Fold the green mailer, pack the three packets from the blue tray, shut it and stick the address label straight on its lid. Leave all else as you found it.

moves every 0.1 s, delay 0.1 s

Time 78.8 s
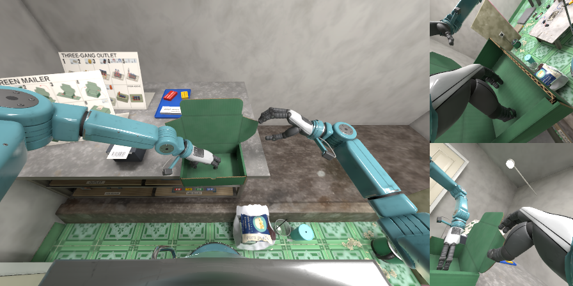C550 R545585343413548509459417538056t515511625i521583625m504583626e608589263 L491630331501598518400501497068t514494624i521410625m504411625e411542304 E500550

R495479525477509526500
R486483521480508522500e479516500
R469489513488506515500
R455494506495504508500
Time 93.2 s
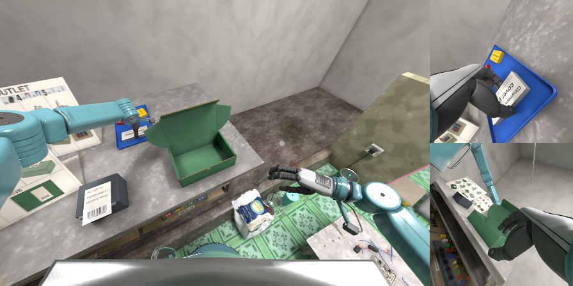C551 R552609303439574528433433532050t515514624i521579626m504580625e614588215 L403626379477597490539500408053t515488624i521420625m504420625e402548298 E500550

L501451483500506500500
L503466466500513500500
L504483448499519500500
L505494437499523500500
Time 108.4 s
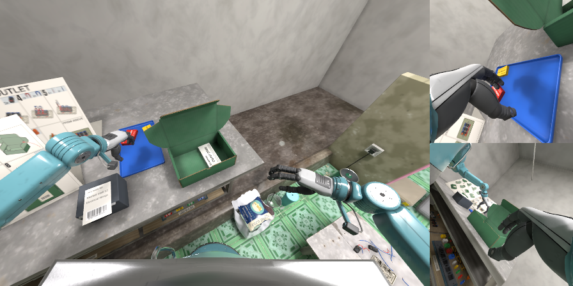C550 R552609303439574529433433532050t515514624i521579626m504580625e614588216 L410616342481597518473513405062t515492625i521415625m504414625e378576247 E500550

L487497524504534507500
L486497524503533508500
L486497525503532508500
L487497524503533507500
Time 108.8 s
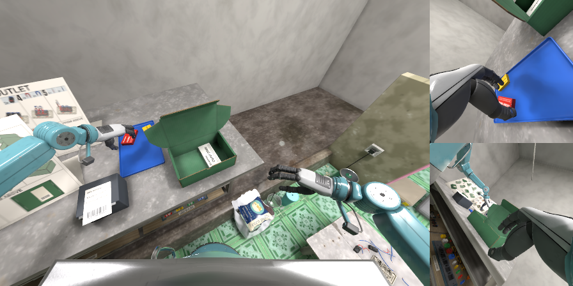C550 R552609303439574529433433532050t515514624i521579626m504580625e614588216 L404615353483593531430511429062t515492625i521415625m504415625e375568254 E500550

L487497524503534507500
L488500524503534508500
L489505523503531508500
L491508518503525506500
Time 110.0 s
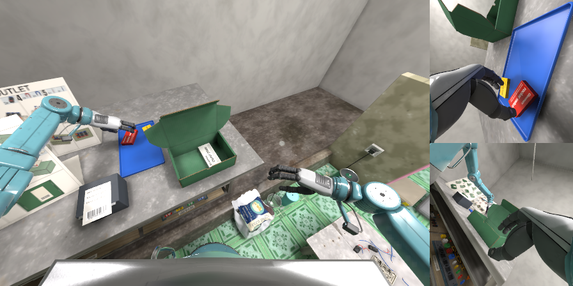C551 R552609303439574529433433532050t515514624i521579626m504580625e614588216 L397616369497589546400500493062t515492625i521415625m504415625e390568281 E500550

L500526500
L500516500
hold
hold
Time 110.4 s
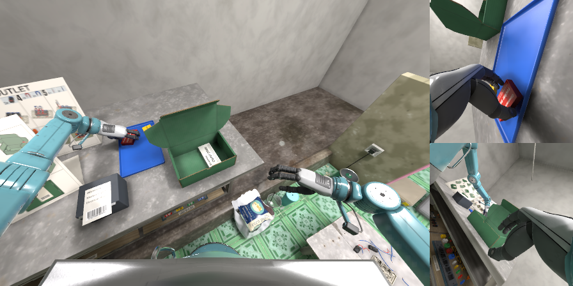C550 R552609303439574529433433532050t515514624i521579626m504580625e614588216 L397629369497589545400500492062t515492625i521415625m504415625e395571283 E500550

hold
Lt500495500i500505500m500505500
hold
Lt500495500i500505500m500505500
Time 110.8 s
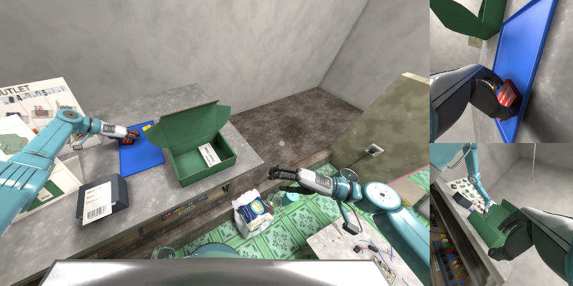C550 R552609303439574529433433532050t515514624i521579626m504580625e614588216 L397629369496589545400500492058t515490625i521417625m504417625e395571283 E500550

Lt500496500i500505500m500505500
Lt500496500i500505500m500505500
Lt500496500i500505500m500505500
Lt499500500i500501500m500501500
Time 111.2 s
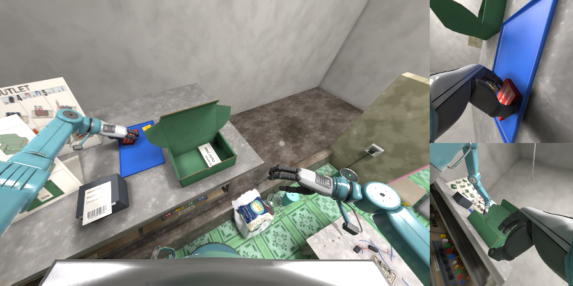C550 R552609303439574529433433532050t515514624i521579626m504580625e614588216 L397629369496589545400500492049t515487625i521422626m504423626e395571283 E500550

Lt500495500i500502500
Lt500491499i500504499m500502499
Lt501488499i500506499m500503499
hold
Lt501489498i499508499m500505499
hold
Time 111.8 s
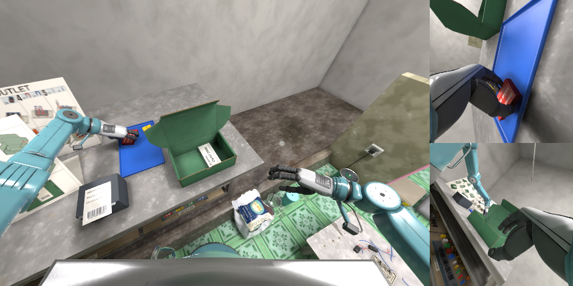C550 R552609303439574529433433532050t515514624i521579626m504580625e614588216 L397629369496589545400500492047t515485625i521423625m504423625e395571283 E500550

hold
hold
hold
Le505505501
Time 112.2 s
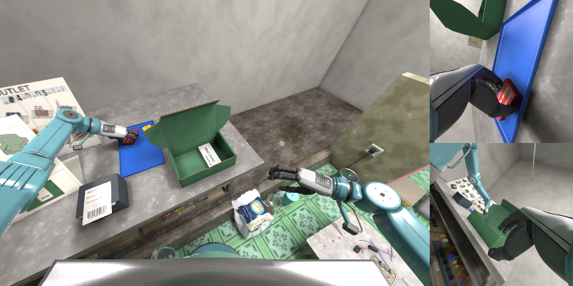C550 R552609303439574529433433532050t515514624i521579626m504580625e614588216 L397629369496589545400500492047t516485624i521423625m504423625e395571283 E500550

hold
L500499500e506508501
L500483500e501506497
L500463499
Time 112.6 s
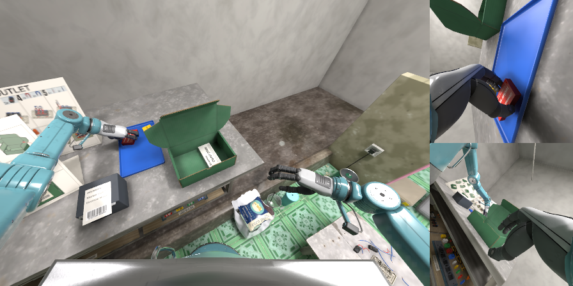C550 R552609303439574529433433532050t515514624i521579626m504580625e614588216 L397629369497589546400500492047t516485624i521423625m504423625e397573284 E500550

L500450495
L502450488499499500500
L505464472498497499500
L509480454497495499500
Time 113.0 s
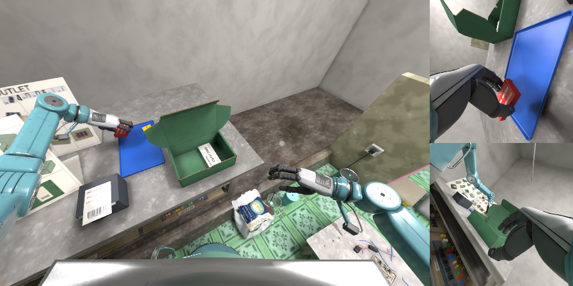C550 R552609303439574529433433532050t515514624i521579626m504580625e614588216 L397611367496589545400500492047t516485624i521423625m504423625e391572279 E500550

L512492442497494499500
L513498438496494498500
L513501438496494498500
L512501439496494498500
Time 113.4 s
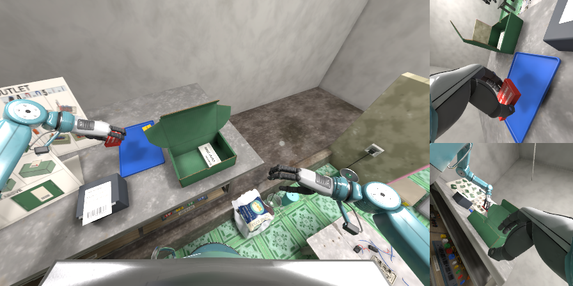C550 R552609303439574529433433531050t515514624i521579626m504580625e614588216 L401605345493591541401500483047t516485624i521423625m504423625e380576256 E500550

L514501439496494498500t499489499i500507499e491497442
L516501441496494498500e501505446
L528501452495493498500e507509460
L542501467494492498500
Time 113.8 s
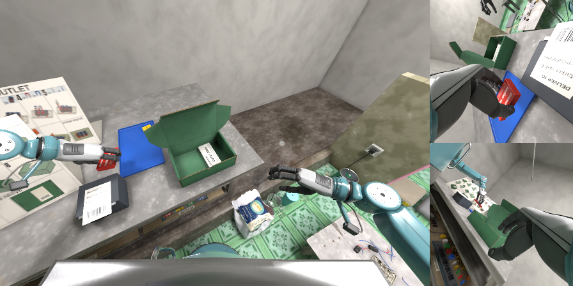C550 R552609303439574529433433532050t515514624i521579626m504580625e614588216 L407605319491593535403501474047t515485624i521423625m504423625e376575231 E500550

L553501488495492498500
L558501507495493498500e501505533
L559500518496494498500e509514550
L559500521497494499500e522525556
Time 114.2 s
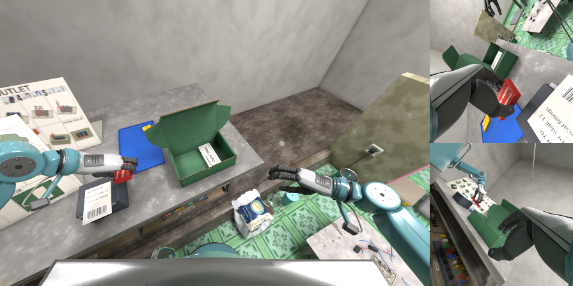C550 R552609303439574529433433532050t515514624i521579626m504580625e614588216 L428606312489596527407500464047t514485624i521423625m504423625e377577233 E500550

L559500522499495499500e534532554
L558501523502496500500e542531550
L556502524506498502500t502489499e545526543
L554502525509499504500e546521537
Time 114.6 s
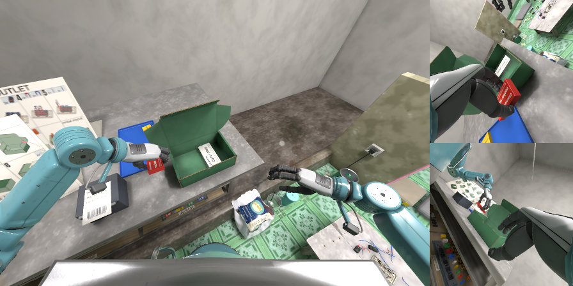C550 R552609303439574529433433532050t515514624i521579626m504580625e614588216 L449606320488596524410500457047t514485624i521423625m504423625e390589255 E500550

L552503525510500505500e546517531
L549507523510501504500
L535519517508501503500
L519533509505500502500
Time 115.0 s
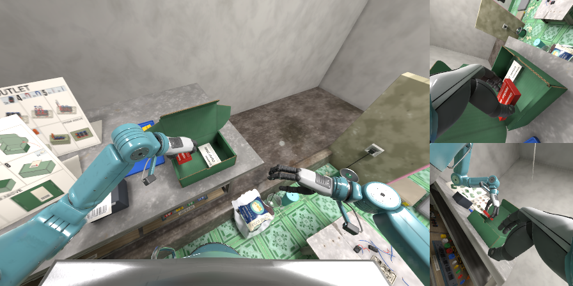C551 R552609303439574529433433532050t515514624i521579626m504580625e614588216 L474608332481591537410499456047t516485624i521423625m504423625e409596269 E500550

L506540503
L500539501
L499533500
L499525499
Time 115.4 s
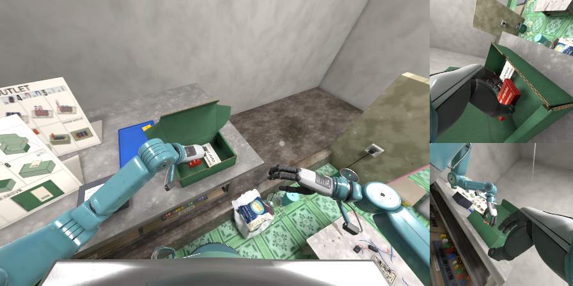C550 R552609303439574529433433532050t515514624i521579626m504580625e614588216 L479622334480589541410500456047t516485624i521423625m504423625e413600264 E500550

L499515499
hold
hold
hold
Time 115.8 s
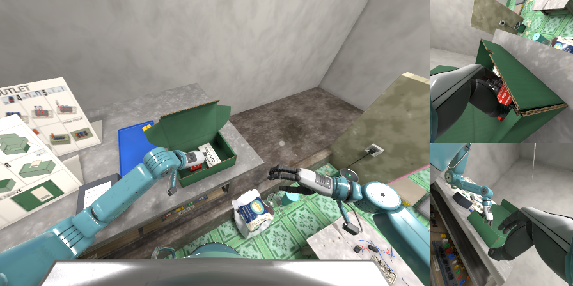C550 R552609303439574529433433532050t515514624i521579626m504580625e614588216 L479629334480589541410500456047t516485624i521423625m504423625e413602261 E500550

L500500500t500493500i500504500m500502500
L500499500t500499500i500501500m500501500
Lt500501500i500499500m500499500
L500498500t500501500i500499500m500498500
L500498500t500502500i500498500m500497500
L500495500t500502500i500497500m500497500
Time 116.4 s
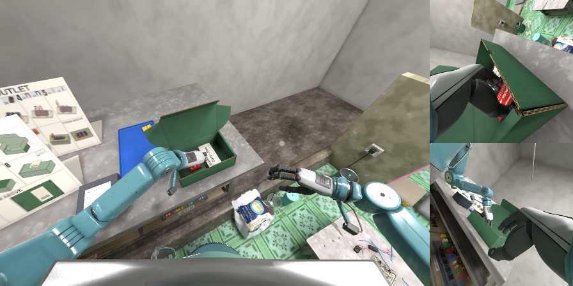C550 R552609303439574529433433532050t515514624i521579626m504580625e614588216 L479629334480589541410500456050t516487624i521422625m504423625e413601262 E500550

L500479500t500504500i500496500m500497500
L499462500t500502500m500497500
L495452498499500499500m500497500
L487453494497500498500i500499500
